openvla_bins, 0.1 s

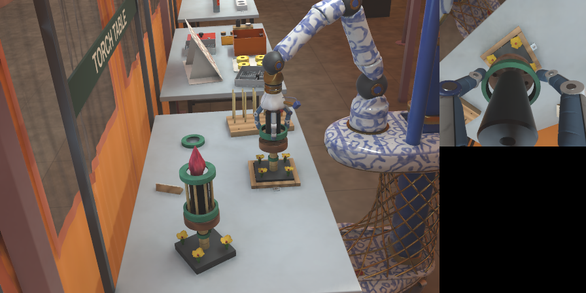R 191 -62 1706, 5 87 50, -89 26 -37, 95, tips 0 -58 147, 46 26 147, -49 27 147. Base. Camera 985, -6 -87 -49

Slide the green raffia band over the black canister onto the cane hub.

128 131 130 128 128 128 144 128 128 128 128 128 128 128 128 128 128 128 128
